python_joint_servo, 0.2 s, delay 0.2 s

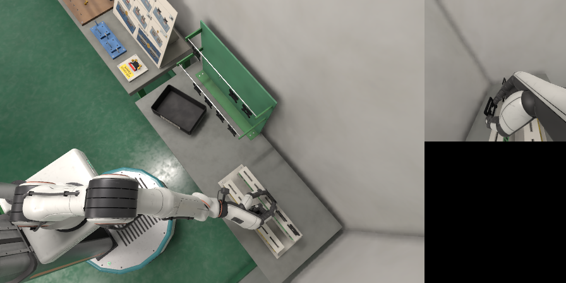R joints 38 48 113 20 -58 86, 657 -422 132, 88 -2 -47, -2 -100 0, 19, tips 22 38 176, 22 92 178, 9 63 94, -14 59 84, -31 57 76. Torso joints 578. Base. Camera 434 -340 1186, 18 22 -96, 79 -61 0
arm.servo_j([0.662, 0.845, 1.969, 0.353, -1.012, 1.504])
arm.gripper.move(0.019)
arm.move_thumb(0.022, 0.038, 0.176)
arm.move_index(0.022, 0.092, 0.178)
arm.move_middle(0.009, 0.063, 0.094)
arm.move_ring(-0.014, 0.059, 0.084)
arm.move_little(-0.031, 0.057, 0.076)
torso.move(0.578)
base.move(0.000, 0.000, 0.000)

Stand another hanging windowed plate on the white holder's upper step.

arm.servo_j([0.697, 0.896, 1.928, 0.321, -1.051, 1.555])
arm.gripper.move(0.003)
arm.move_thumb(0.022, 0.043, 0.175)
arm.move_index(0.022, 0.087, 0.177)
arm.move_ring(-0.015, 0.059, 0.084)
arm.move_little(-0.030, 0.057, 0.076)
